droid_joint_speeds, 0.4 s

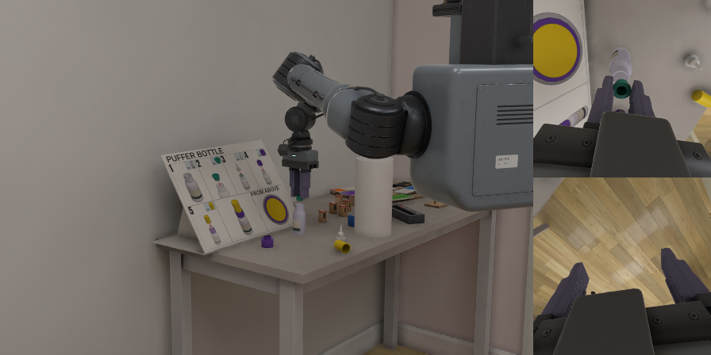R joints -24 145 22 83 -83 50 109, 483 -437 360, 0 0 -100, 0 -100 0, 94. L joints 107 8 -125 56 -72 33 73, 635 149 119, -1 0 -100, -90 -43 0, 24. Torso joints 468. Base. Camera -1174 917 510, 92 -34 -17, -35 -94 0

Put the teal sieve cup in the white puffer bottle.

[0.00, 0.00, 0.00, 0.00, 0.00, 0.00, 0.00, 0.00, -0.02, -0.01, -0.01, -0.03, 0.01, 0.01, 0.00, 0.76, 0.000, 0.000, 0.000, 0.000]
